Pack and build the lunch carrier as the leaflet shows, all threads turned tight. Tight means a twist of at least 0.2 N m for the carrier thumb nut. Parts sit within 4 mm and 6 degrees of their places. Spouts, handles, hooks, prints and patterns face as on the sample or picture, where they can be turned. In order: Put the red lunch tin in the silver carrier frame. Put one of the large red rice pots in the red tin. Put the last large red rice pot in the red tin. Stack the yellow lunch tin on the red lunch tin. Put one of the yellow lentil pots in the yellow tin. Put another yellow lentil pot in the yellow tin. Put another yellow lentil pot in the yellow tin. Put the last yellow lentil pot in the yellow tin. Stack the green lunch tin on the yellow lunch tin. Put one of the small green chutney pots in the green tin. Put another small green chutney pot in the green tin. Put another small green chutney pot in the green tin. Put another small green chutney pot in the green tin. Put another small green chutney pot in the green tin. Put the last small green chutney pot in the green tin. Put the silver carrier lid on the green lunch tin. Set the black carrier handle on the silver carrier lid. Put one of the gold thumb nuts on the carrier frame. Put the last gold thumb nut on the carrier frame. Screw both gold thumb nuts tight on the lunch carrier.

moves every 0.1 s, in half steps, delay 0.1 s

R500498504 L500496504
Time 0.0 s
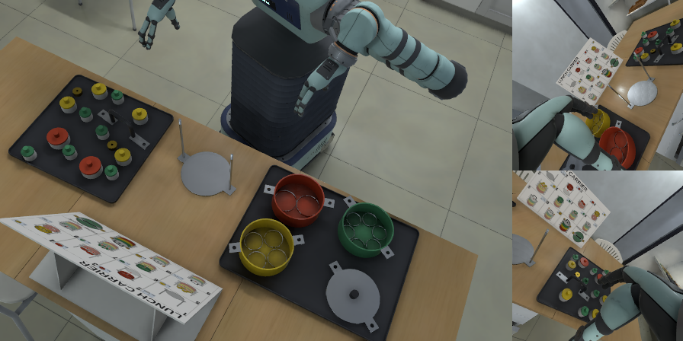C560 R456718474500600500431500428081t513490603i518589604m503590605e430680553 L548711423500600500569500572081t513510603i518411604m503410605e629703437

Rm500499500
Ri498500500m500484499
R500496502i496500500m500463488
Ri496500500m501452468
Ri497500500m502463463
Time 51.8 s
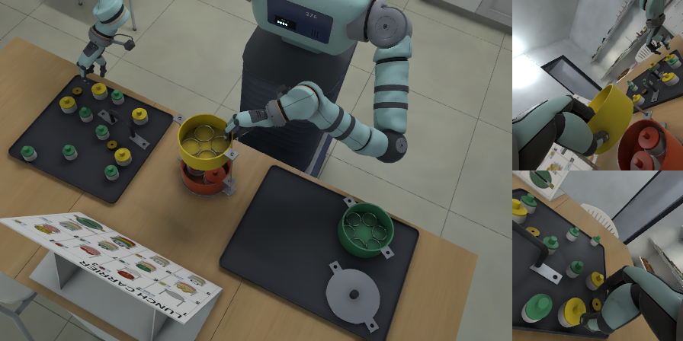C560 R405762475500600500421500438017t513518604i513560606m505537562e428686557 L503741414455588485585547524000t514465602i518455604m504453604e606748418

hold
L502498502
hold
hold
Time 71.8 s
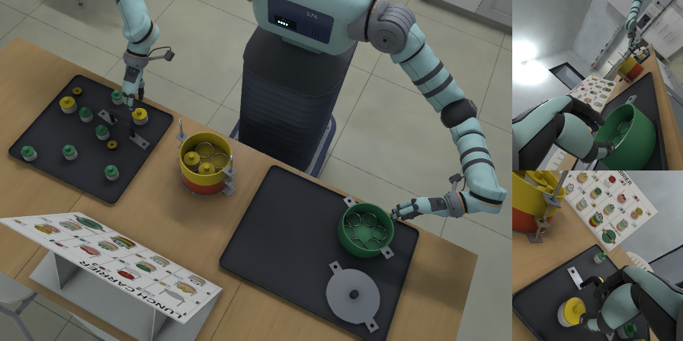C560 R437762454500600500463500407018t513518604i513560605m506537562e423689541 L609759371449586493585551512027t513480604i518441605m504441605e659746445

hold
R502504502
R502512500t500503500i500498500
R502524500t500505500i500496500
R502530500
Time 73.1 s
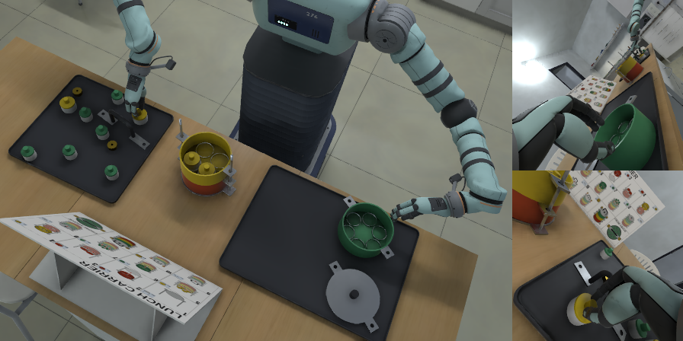C560 R437770453500600500463500407004t513528605i513552605m506537562e422692537 L610759371449586493585551512027t513480604i518441605m504441605e659746445

R500486502t501508497i501492497m500500498
R500474502t502512495i502489495m500500497
R500450502
R500426502t501512496i502489496m500500497
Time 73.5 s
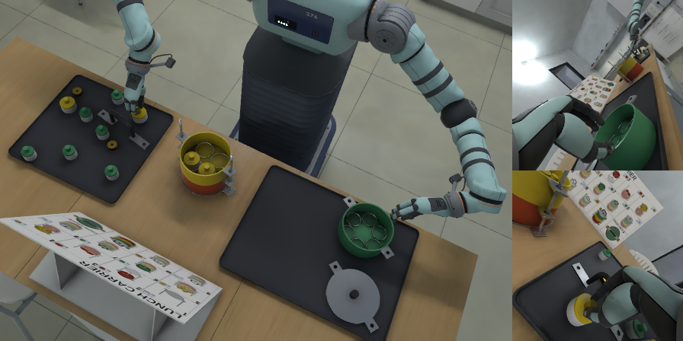C560 R437768453500600500463500407002t513529604i513550605m506537561e422691539 L609759371449586493585551512027t513480604i518441605m504441605e659746445

R502410502m500500497
R504400500
R511396493
R522400486m500500497
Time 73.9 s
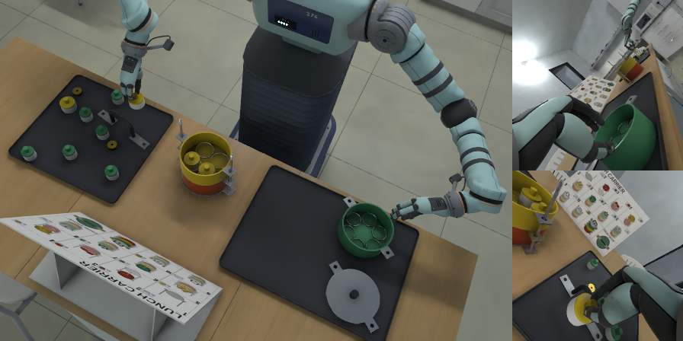C560 R437749453500600500462500407002t513529604i513550605m506537558e424686544 L610759372449586493585551512027t513480604i518441605m504441605e659746445

R535408478e501478472
R548418467500498500500
R561432458500494500500i502488496m500500498
R570448451500494498500
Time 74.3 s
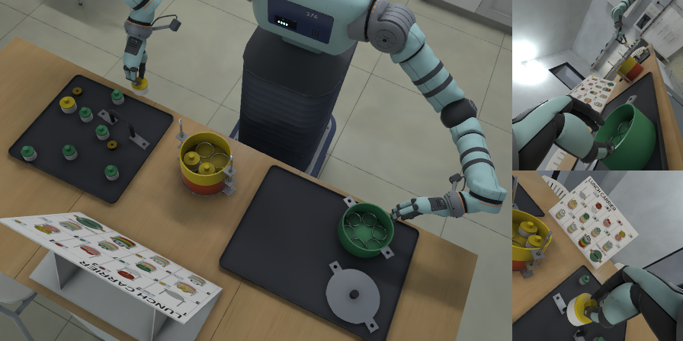C560 R444729448500600500463500407002t513529604i513550605m506537555e425682539 L609759372449586493585551512027t513480604i518441605m504441605e659746445

R576462446500494500500
R580474444500494500500m500501499
R582480444498494500500
R582484444498494500500
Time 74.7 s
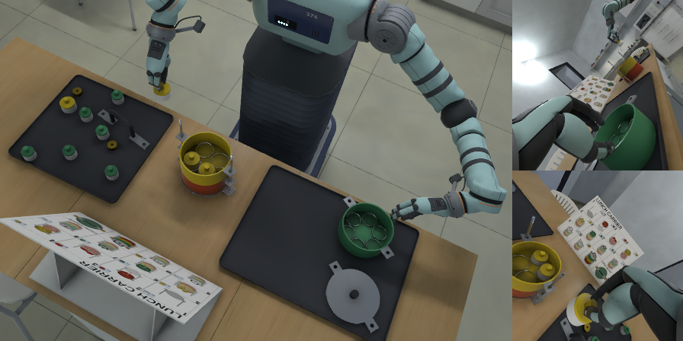C560 R461721436500600501468501405002t513529604i514550605m506537554e426678520 L609759371449586493585551512027t513480604i518441605m504441605e659746445

R583486442498494500500
R581492442498494498500
R578508446498492500500
R574528450498492500500
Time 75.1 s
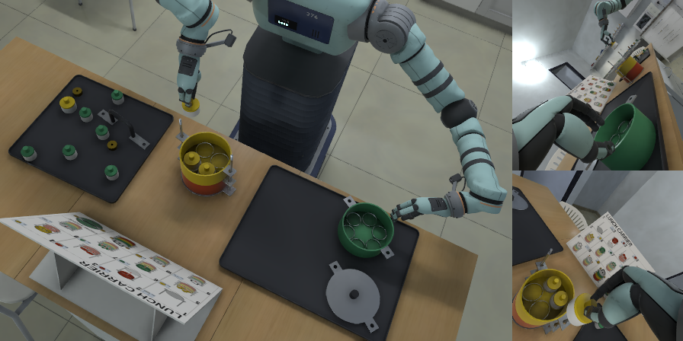C560 R480718423500600501472501404002t513529604i514550605m506538553e434674500 L610759371449586493585551512027t513480604i518441605m504441605e659746445

R561554458t502512496
R546574469
R526580483
R513574493
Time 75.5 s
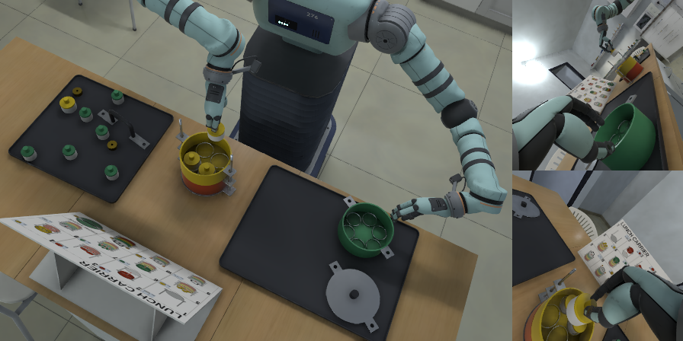C560 R494730412500600500475500403002t513529604i514550605m506538553e442679484 L610759371449586493585551512027t513480604i518441605m504441605e659746445

R504554500
R500532502
R498514504
hold
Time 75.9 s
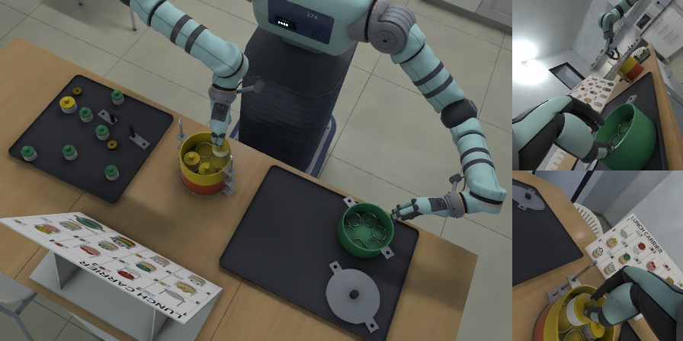C560 R496742411500600500475500403002t513529604i514550605m506538553e443685480 L610759371449586493585551512027t513480604i518441605m504441605e659746446

hold
hold
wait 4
R498504504496500504500
R498516504493500507500
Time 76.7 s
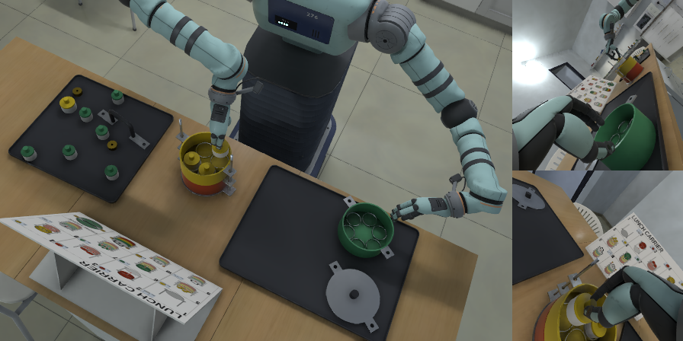C560 R496743411500600500475500403002t513529604i514550605m506538553e443685480 L610759371449586493585551512027t513480604i518441605m504441605e659746446

R500532504t502511497
R500542504
R500538504
R500528504
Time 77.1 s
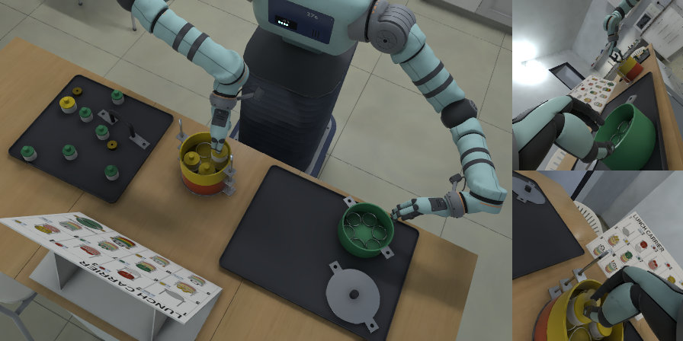C560 R495750411497600497475496403003t514529604i514550605m506538553e443689479 L610759371449586493585551512027t513480604i518441605m504441605e659746446

R500520502
R500514502t502509497i501492497
R498506502t500503499i500497499
R498502504t500499500i500501500
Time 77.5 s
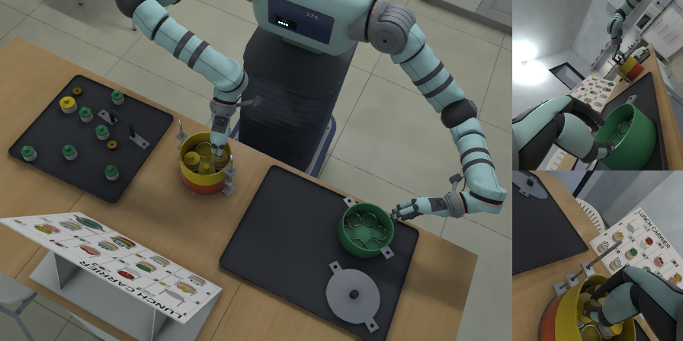C560 R495755411497600497475496403003t514529604i514550605m506538553e443692477 L610759371449586493585551512027t513480604i518441605m504441605e659746446

Rt500499500i500501500
R500496502t500498500i500502500
R500484502t500498500
R500470504t500498500i500501500
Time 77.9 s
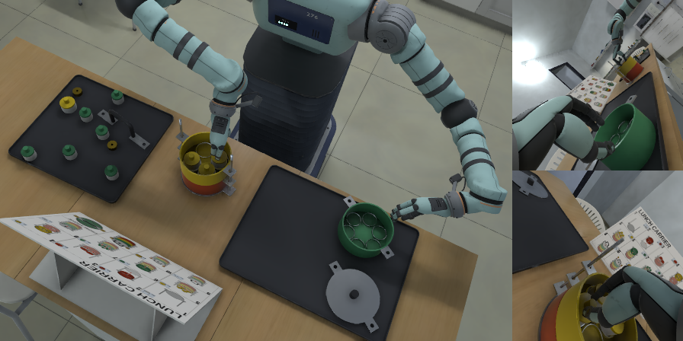C560 R495756411497600497475496403005t514527604i513552605m506538553e443692477 L610759371449586493585551512027t513480604i518441605m504441605e659746446

R495444506t500498500m500499502
R489422507i500501500m500499505
R472412515t499499500
R453412523t499499500i499501500m499500504
